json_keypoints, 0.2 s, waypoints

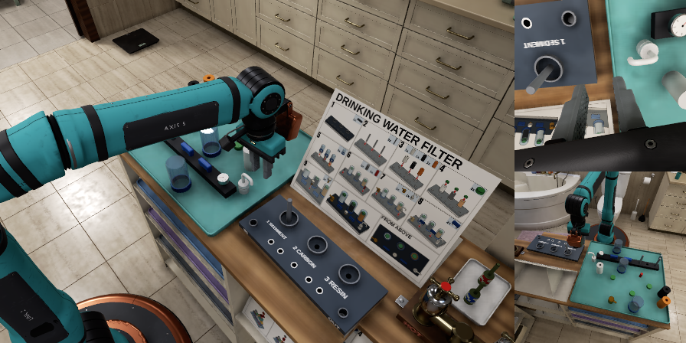R 568 -222 160, 0 -1 -100, 18 98 -1, 28. Camera 48 -571 844, 55 38 -74, 54 -84 -3
{"arm": {"points": [568.4, -220.5, 280.5, 563.6, -245.2, 160.8, 572.1, -198.2, 160.2]}}

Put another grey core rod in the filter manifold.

{"arm": {"points": [583.4, -142.0, 280.3, 578.9, -166.0, 160.5, 587.4, -119.0, 160.2]}}
